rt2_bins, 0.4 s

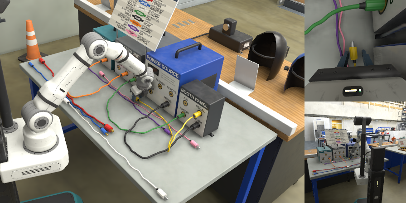R 612 216 17, -5 41 -91, 94 33 9, 41. Base. Camera 35 -1289 1162, 33 74 -59, 93 -36 7

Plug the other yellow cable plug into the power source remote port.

0 128 128 129 127 127 128 251 128 128 128
